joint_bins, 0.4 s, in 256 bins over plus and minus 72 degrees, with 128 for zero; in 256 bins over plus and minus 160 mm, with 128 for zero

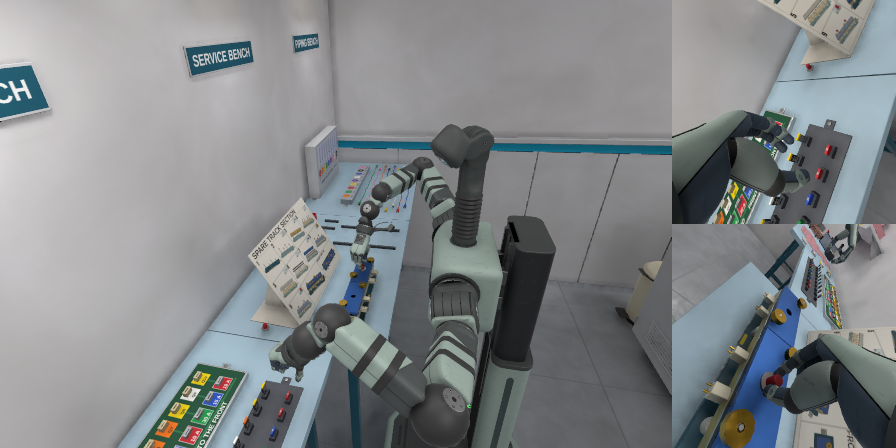R joints 139 63 49 133 40 -20 -88, 366 -156 86, 0 1 -100, 26 97 1, 4, tips 13 27 104, 13 51 105, 5 37 54, -8 36 48. L joints 166 83 41 112 74 -16 -83, 427 375 153, 0 -1 -100, -90 43 0, 32, tips 13 -17 104, 20 -62 105, 5 -62 105, -8 -34 55. Torso joints 671. Base. Camera 143 886 842, 25 -84 -48, -97 -25 -6

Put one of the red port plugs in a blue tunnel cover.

123 128 127 127 126 131 125 0 128 131 127 128 126 128 128 128 128 128 128 128 127 127 128 127 127 128 128 101 128 128 128 128 128 128 128 128 128 128 128 128 128 128 128 128
